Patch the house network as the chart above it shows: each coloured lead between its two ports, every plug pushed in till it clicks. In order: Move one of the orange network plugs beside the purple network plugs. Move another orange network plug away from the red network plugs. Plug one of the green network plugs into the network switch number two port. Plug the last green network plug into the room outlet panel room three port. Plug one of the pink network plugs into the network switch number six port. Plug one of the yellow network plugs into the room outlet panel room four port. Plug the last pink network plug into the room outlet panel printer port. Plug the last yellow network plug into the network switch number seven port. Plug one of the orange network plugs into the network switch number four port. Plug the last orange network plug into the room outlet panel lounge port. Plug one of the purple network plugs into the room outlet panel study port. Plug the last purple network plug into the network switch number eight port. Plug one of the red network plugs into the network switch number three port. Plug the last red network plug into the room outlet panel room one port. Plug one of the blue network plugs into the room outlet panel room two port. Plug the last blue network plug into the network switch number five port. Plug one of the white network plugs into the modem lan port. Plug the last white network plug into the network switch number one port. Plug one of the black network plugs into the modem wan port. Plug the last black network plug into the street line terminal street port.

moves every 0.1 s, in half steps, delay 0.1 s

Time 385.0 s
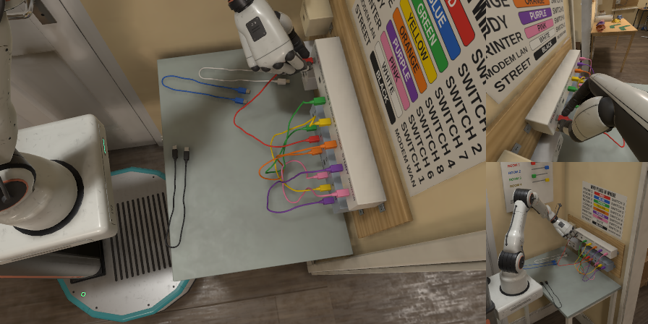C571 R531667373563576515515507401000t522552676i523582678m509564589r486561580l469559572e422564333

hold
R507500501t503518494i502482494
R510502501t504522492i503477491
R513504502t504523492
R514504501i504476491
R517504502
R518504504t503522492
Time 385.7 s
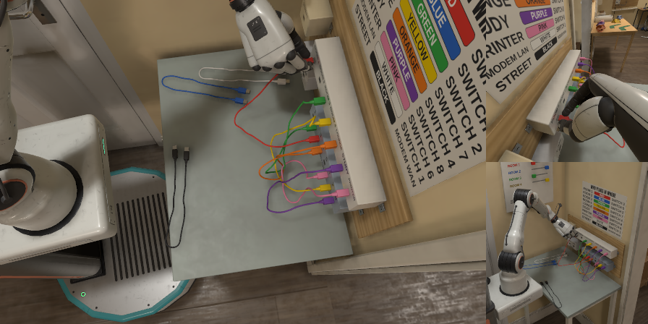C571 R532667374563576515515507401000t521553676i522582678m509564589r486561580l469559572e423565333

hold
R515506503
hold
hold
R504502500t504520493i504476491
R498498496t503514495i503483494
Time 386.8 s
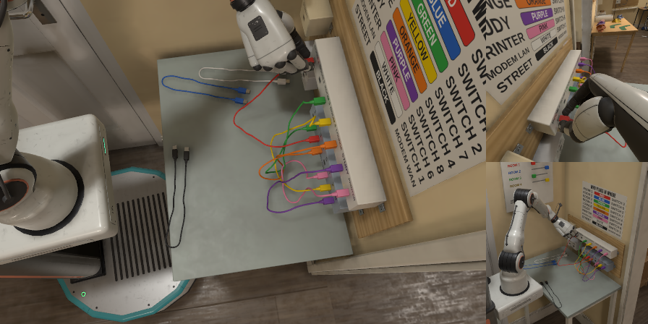C571 R532667374563576515515507401002t519551676i522585679m509564589r486561580l469559572e423564333

R496498497
R485494494
R474492494t500501499
R471496493
R478504494
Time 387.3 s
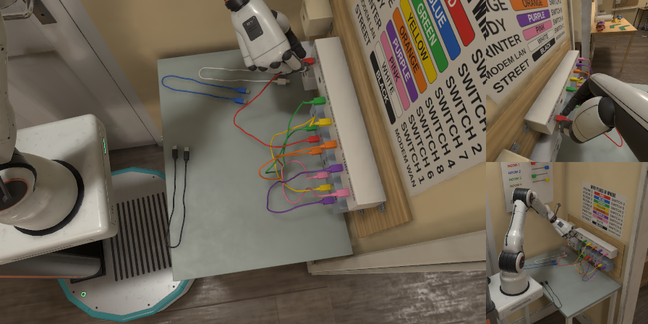C571 R528666373563576515515507401002t520552675i522585678m509564589r486561580l469559572e421563332

R489504497t500499500m500499502r500499501l500499501
Rt501498501m500497505r501497504l500497504
Rt501497501m500496508r501496506l500497508
R498498496t501497501m500499510r500498509l501498506
Rt501498501m500500506l501500502
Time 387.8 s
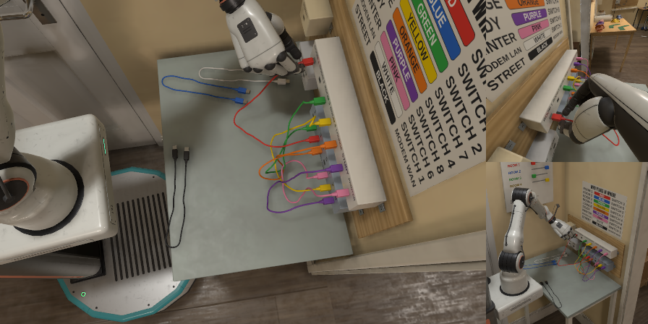C571 R527667373563576515515507401002t520550676i522585678m509560596r487557585l468556578e420562332

Rm500500505r499500506l501500502
R497500499499500498500m500500503l501500502
R496502497495500496500m500500503r500500503
R496504497493502492500m499501503r500500502l501500502
R495506498493502490500l500500503
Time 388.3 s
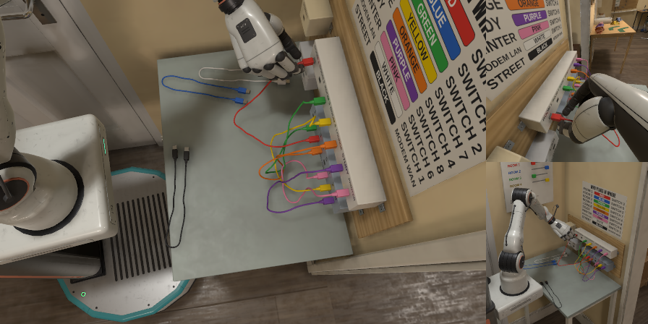C571 R526668373564575513515504401004t521548676i522585678m509561603r486557593l470556582e420562333

R496504497493500492500m500501502
Rl500500502
R499498498
hold
Rt500505500i500496500
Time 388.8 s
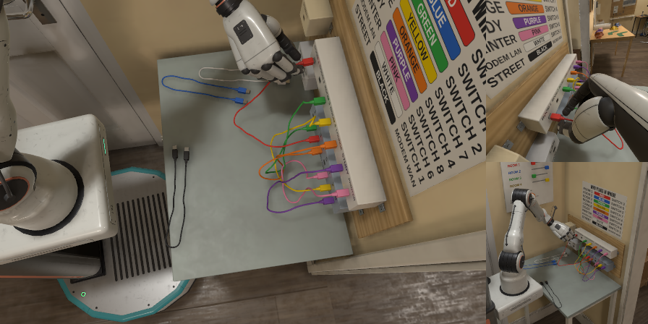C571 R526669373568573510515500401005t521548676i522585678m509562605r486557594l469556585e420564335

hold
Ri500496500
Rt500504500i500496500
Rt500504500i500496500
Rt500504500i500495500
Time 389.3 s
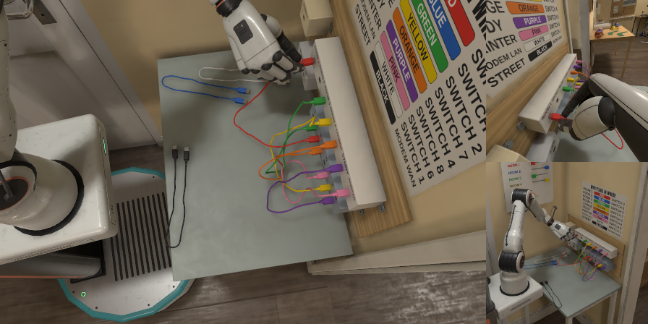C571 R526669373568573510515500401000t521554677i523580678m509562605r486557594l469556585e420564335

Rt500500499i500499500
Rt501509497i502491497m500500498r500500498l501500499
Rt502518494i503482493m500499495r500500496l501501496
Rt502524492i504476491r500500496
Ri504477491m500500495r500500496l501501496
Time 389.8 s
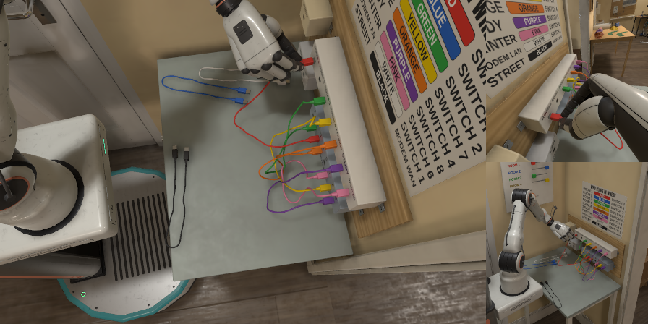C571 R526669373568573510515500401000t521556676i523578678m509561602r486557591l470556582e420564335

Rm500500495r500500496l501501497
Rr500501496l501501497
Rm500500496r500501496l500501497
Rm500500496r500501496l500500497
R502498499m500500496r500501496l500501497
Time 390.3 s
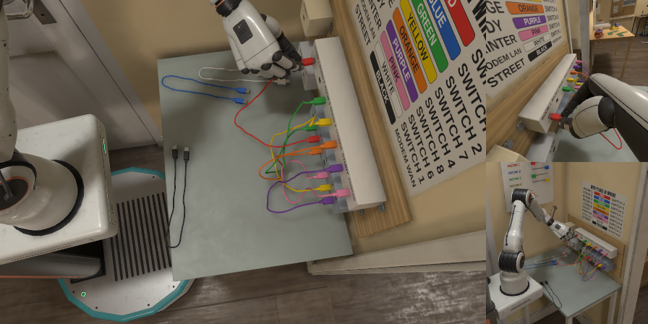C571 R526668373568573510515500401000t521557676i523578678m509562595r486558585l470558577e420564335

R504496503m500500496r500501496l500501497
R509494504
R514496504m500501497r499502498l500501498
R517498502
R521498505t504520493i504479492m500502498r499502499
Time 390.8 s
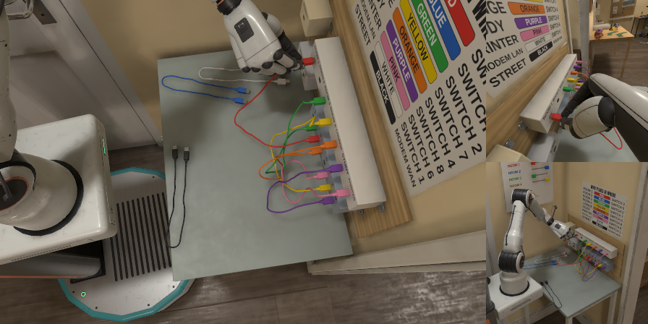C571 R526668373567573510514500401000t520557676i523578678m509562590r486559581l469559573e421565335

R521498505t503515495i503484494m500501500
Rt503510497i502489496m500500502r500500501l501499501
Rt502509497i501489496m500499504r500499503l501498503
Rt502508498i501490497m500499505r500499504l501498504
hold
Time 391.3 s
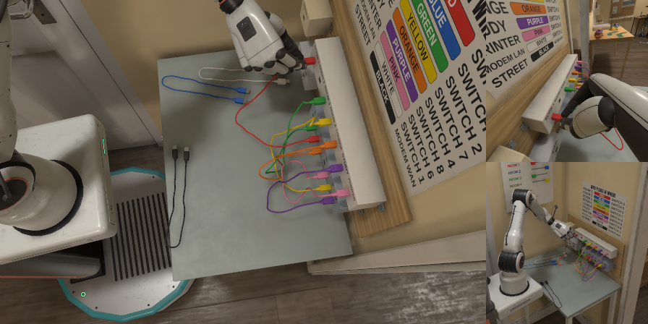C571 R528668374567573510514500401000t519557676i523579678m509563592r486559582l469558575e421565336

Rt503510497i502488496r500500502
Rt503511497i502487496
R507500501t503512496i502486495
R499500498t503513496i502485495m500500499r500500499l501500499
R494500497t503511496i502487495m499500500l501500500
Rt502503498i501495497m500500503r500500503l501499502
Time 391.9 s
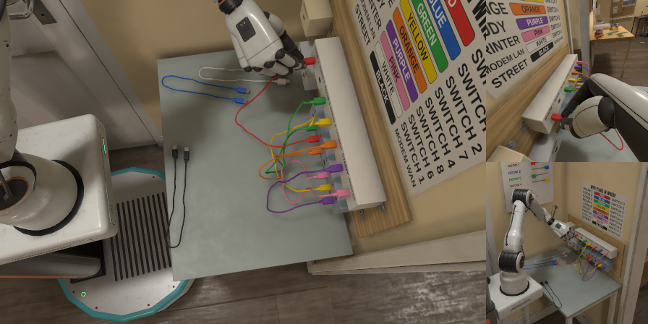C571 R527668373568573510514500401000t520557676i523578678m509562594r486559584l470558576e421565335

Rt501495500i499504500m500499508r500500505l501497505
Rt501492500i499507500m500500506r500499506l501497505
Rt501492501i499507501m499502505r500501504l501498504
Ri499505500m500500503r500500503
Rt500499500i500502500m500500503r500500503l500501502
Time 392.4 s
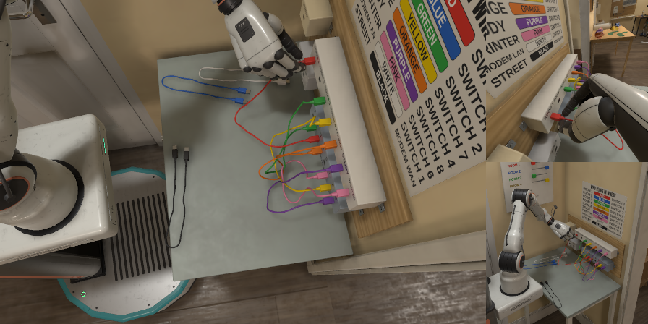C571 R527668374568573510515500401004t521548677i522584678m509563602r486559591l470554582e421565335

hold
Rm500499501r500499502l500501501
Rr500499501
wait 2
R494486497
R485476497
R469464497498498501500
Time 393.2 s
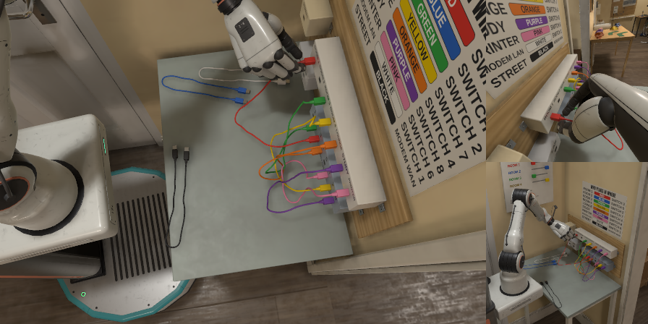C571 R527667373568573510515500401004t521548676i522585678m509562605r486558594l470555584e420564335

R456462490496494500500t500497500i499502500
R460472472484480500500
R470490453470466503500
R485512442460452506500
R491530441455444509500i500501500
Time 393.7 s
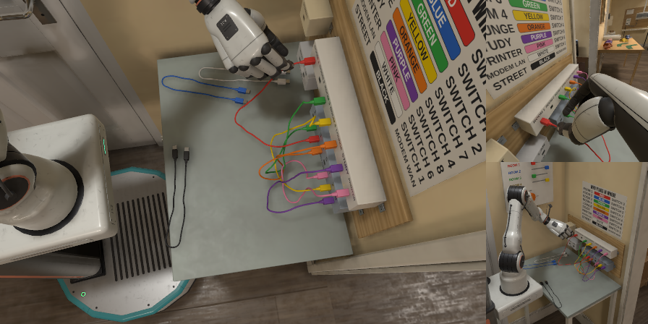C571 R517661368565575511529488405007t521546676i522586678m509562605r486558594l470555584e412556327

R482546446452442512500
R468552458453444514500
R453558473451444515500
R440562490452444517500
R425564513450444516500
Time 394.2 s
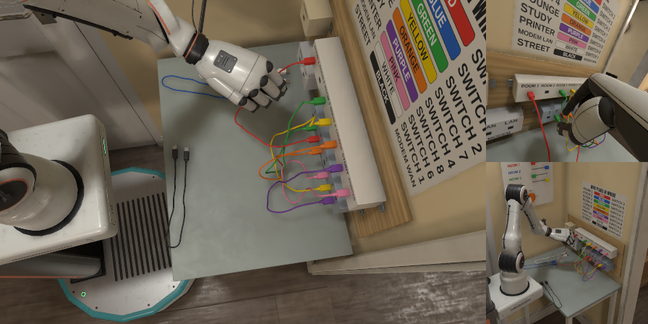C571 R510673356550586506574460446008t521546676i522587678m509562605r486558594l470555584e408552319

R420556537449446512500
R422550554447446506500
R431546565447444504500
R449540562453444501500
R465538553454442500500
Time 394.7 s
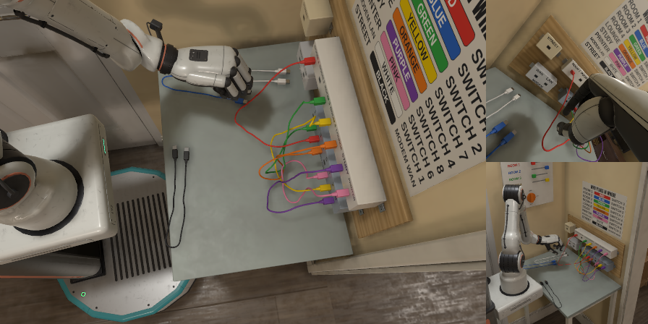C571 R490689366545588484589457513008t521546676i522587678m509562605r486558594l470555584e406554327

R475538543454440500500
R481540536456438499500
R481544528456436499500
R483548523456438499500
R484556518459440500500
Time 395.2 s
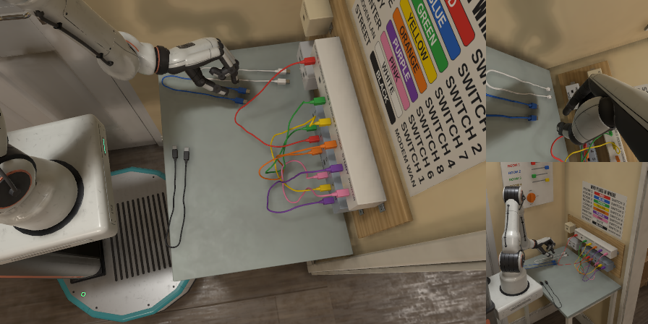C571 R483701378561575474558480579008t521546676i522587678m509562605r486558594l470555584e410560336

R491562512463444499500
R503564505477460499500
R511564499489476501500
R513546495496488502500
R511528494
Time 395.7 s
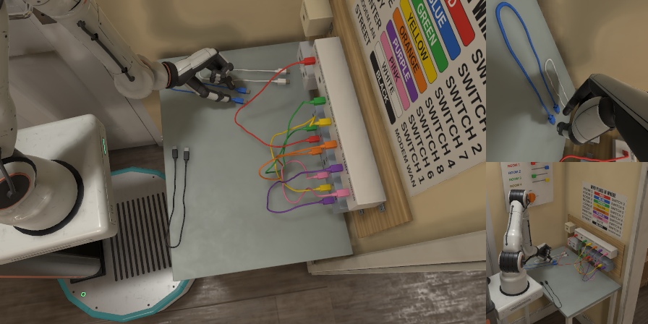C571 R483717381571567479525503597008t521546676i522587678m509562605r486558594l470555584e420569343

hold
R504502498
hold
hold
R496506500
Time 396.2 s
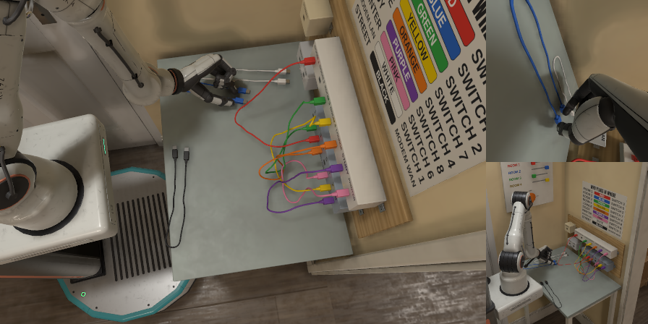C571 R484720380571568480524503597008t521546676i522587678m509562605r486558594l470555584e422571343

R495514503501498502500
R503514501
R516508496
R521506493
R521504493
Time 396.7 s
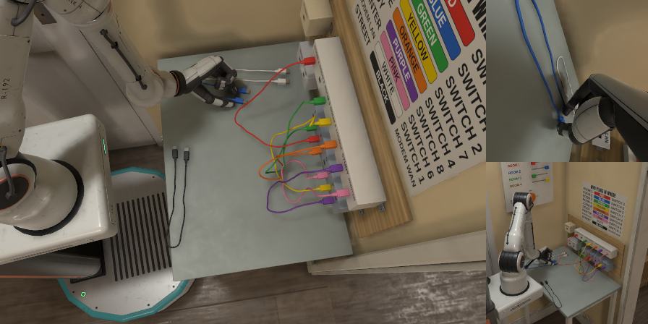C571 R485723381571568481523503597008t521546676i522587678m509562605r486558594l470555584e424573344

R513504495
hold
R499502498
hold
hold
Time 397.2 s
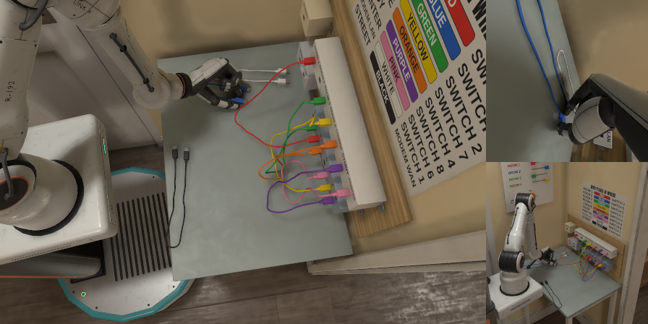C571 R488724380571568481523503597007t521546676i522586678m509562605r486558594l470555584e426574344

Rt500502500i500499500
Rt500504500i500497500
Rt500504500
Rt500504500i500496500
Rt500504500i501496500
Rt500499500i501495500
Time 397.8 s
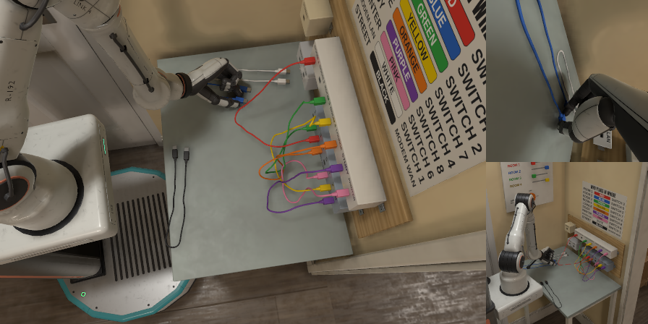C571 R488724380571568482523502597003t521549677i522584678m509562605r486558594l470555584e426574344

Rt500502499i500497499r500500499
Rt501506498i501493498m500500496r500500496l500501497
Rt501509497i501492497m500499495l501501496
Rt501508498r500500496
R499504494t501508498i502491497m500500495r500500496l501501496
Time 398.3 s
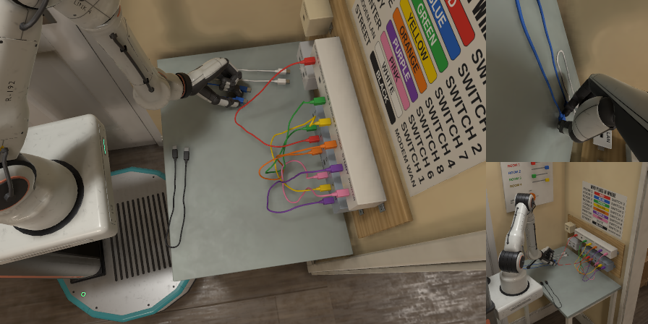C571 R488724380571568482523502597000t522551676i522583678m509562602r486558591l470556582e426574344

Rm500500495r500500496
Rr500500496l500501497
Rm500500496r499501496l500501497
Rm500500496r499501496l500501497
Rt501509498i502490497m500500496r500501496l500501497
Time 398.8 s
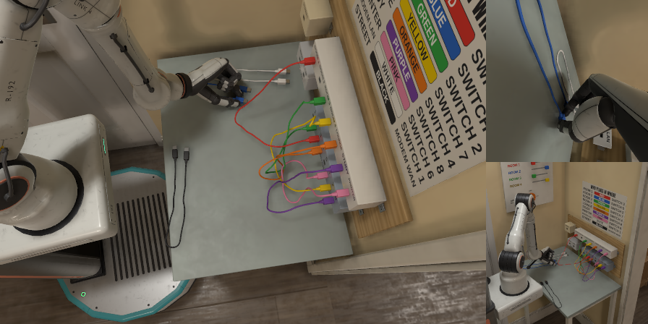C571 R489724380571568482523502597000t522551676i523583678m509561596r486558585l470557577e427574344

R497498495t501511497i502488496m500501496r500501497l500501497
R497490495r500502497
R500472496500498500500t501511497i502487496m500502498
R501450497502496499500t501508498i501491498m500502498r499502498
R502428495502492499500t500504499i500495499m500501499r499501499
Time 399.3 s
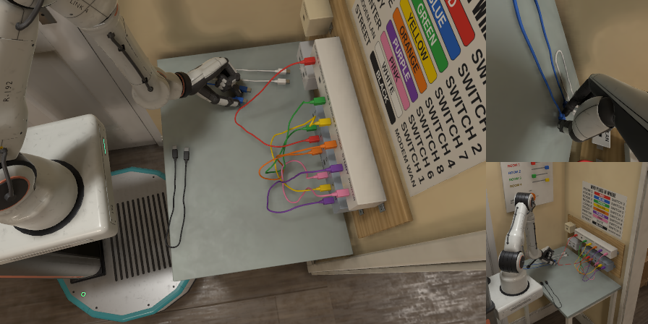C571 R488721380571568482523502597000t522551676i523582678m510563590r486560580l469559572e425572342

R502414492500488500500t500505498i500494498m500500501r500501501l501500501
R508402485502484499500
R512398480503482501500t501507498i501493497
R518396474503482501500t501509498i501492497r500500499
R523400471503484501500t501510497i501490497m500500499l500500499
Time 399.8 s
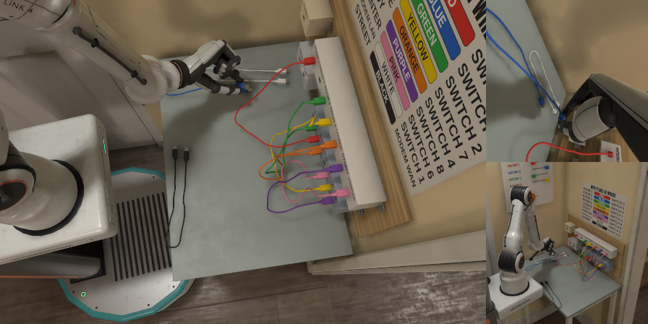C571 R490698378573567492510501599002t521551676i522582678m510564590r486561581l469559573e415555322

R526408472503484501500t502511497i502489497
R526420472503486501500t502512497i502488497
R533430468503488501500i502488496r499501499
R542438464503488501500
R551450461503488501500
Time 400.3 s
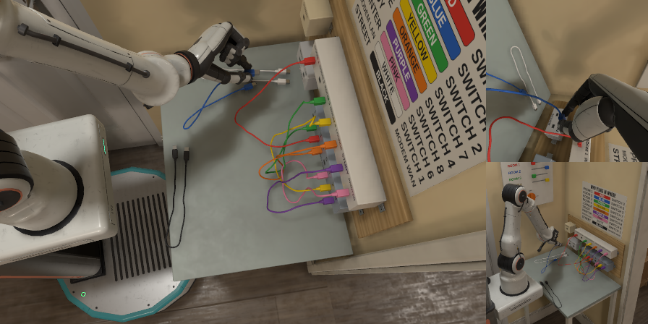C571 R497675371574567505495499600000t522551676i523582678m510564590r486561580l469559572e401547302

R569464456502490499500
R585478451500490500500
R587492459501492502500
R582498471501496502500
R570502487
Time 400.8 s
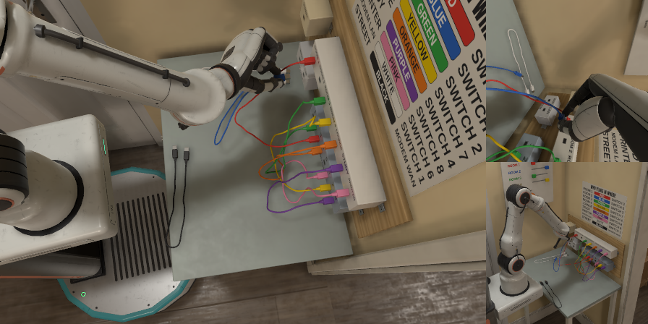C571 R516666360573567514484497599000t522551677i523582678m510564590r485561579l469559572e407548299

R551502497
R529500503
R514496501
hold
Rt501507498i501493498m499500499
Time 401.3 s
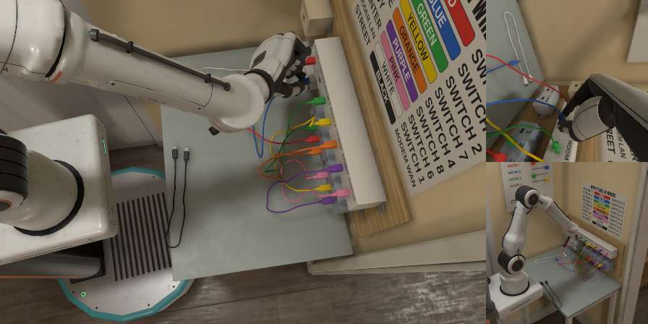C571 R528667359572568514484497599000t522551677i523582678m510564590r485561579l469559572e417551300

Rt501505499i501495499m499500500
Rm500500501r500499501l501500501
Rm500500502r500499502l501499502
Rm500499502
hold
R502498499501502502500
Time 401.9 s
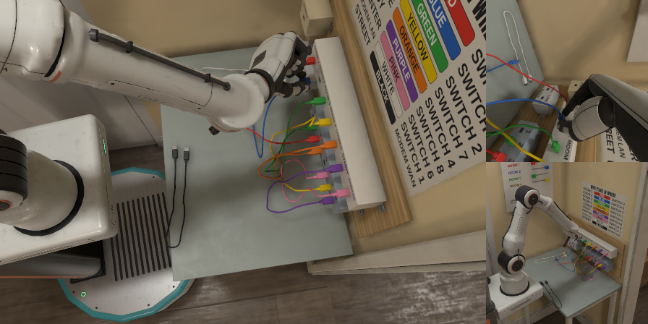C571 R528667359573567514484497599001t522551677i523583679m509563591r486560581l469558574e417551300

R509498500501504506500
R514498501502504508500
R512498501
R509498500
R507498501500500500500
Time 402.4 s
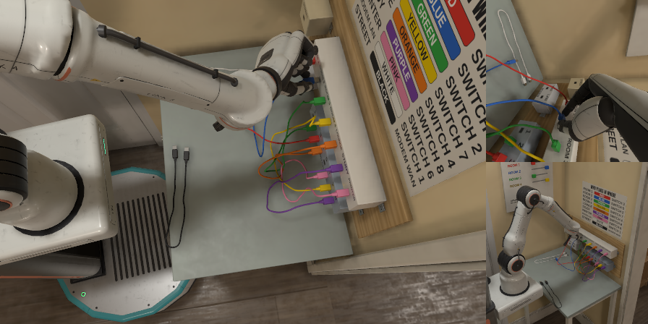C571 R531667359570570513487496599001t522551677i523583679m509563591r486560582l469558574e419552301

R504498500
R502498499
Rt500507498i500493498
Rt501508497i501492497m500501500r500501499
Rt501509497i501491497m500501499l500501499
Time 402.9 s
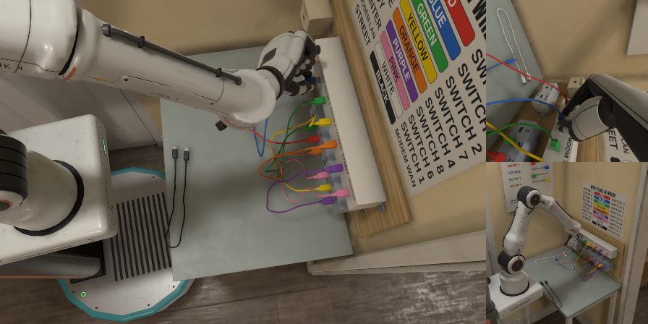C571 R532667359570570513487496599001t522551677i523583678m509563591r486560582l469558574e419552301

Rt501510497i502490497m500501498r500501498
R502498499t500506498i500494498l500501499
R504498498499498498500t501508498i501492498
R506500499t501510497i501490497
R508500498t501512496i502488496
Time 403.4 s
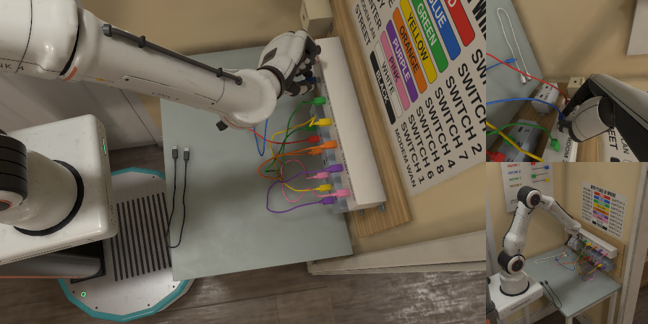C571 R532667359570570513486496599001t522551676i522582678m509564590r486561580l469559573e420552301

R509500500500500500500t501513496i502487495
Rt500515496i502485495l501500499
R504498498t501516495i502485495
R504498498500500500500
Rt501515495
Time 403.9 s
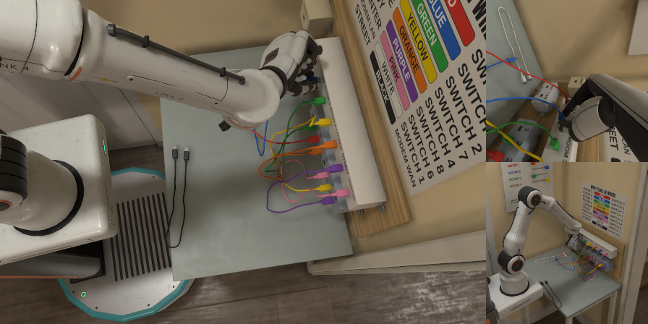C571 R533667359570570513486496599000t523552676i522582678m509564589r486561580l469559572e420553301

hold
hold
R506500499t501518494i503481493
R511502499t502526490i505473489l500500501
R515502499t502527489i505471488
R518502499
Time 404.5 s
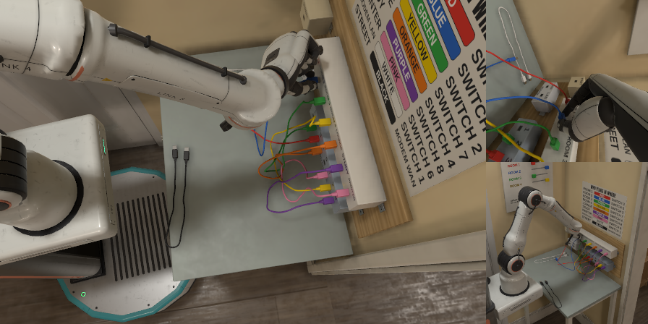C571 R533667359570570513485496599000t523553676i523582678m509564589r486561580l469559572e421553301

R520504498l501500500
R522504499
R522504499
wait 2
R517504498
R514504497
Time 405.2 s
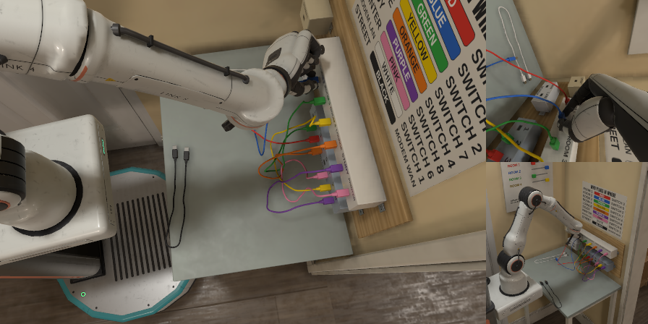C571 R534667360570571513485496599000t524553675i522582678m509564589r486561580l469559572e422554301

R515502494
R516500491
R519500492
R515502494
R516502496
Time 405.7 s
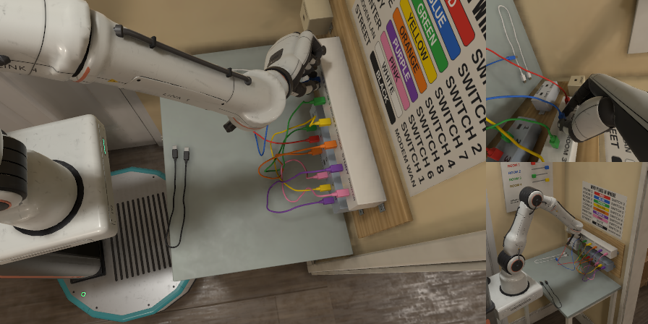C571 R535667359570570514485496599000t523553675i523583678m509564589r486561580l469559572e422554301

R519502497
hold
hold
R505500497t501523492i504475490
R495500498t501516495i503482494
